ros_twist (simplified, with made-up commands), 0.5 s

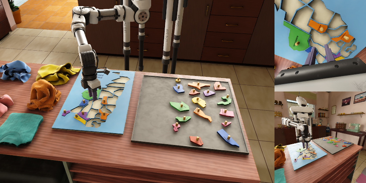R 798 -9 849, 1 -1 -100, 47 88 0, 28. Base. Camera 1524 566 1631, -70 -32 -64, -41 91 1

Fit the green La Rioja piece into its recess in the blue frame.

twist: {linear: {x: -0.050, y: 0.254, z: -0.001}, angular: {x: 0.01, y: 0.01, z: 0.26}}
gripper: {position: 0.028}
cmd_vel: {linear: {x: 0.000, y: 0.000}, angular: {z: 0.000}}
